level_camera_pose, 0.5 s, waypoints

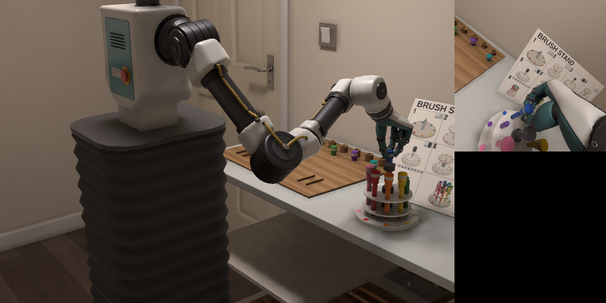R 420 519 1488, 3 100 5, 82 -5 57, 13, tips 15 32 124, 25 61 126, 6 61 125, -10 43 56, -22 42 51. Base. Camera 691, -1 32 95, 100 3 0
R605630622503600505582495557013t500500500i500500500m500500500r500500500l500500500 B500500500

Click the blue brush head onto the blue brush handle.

R605631622503600504582495557000t505528489i496482493m500489495l501500500
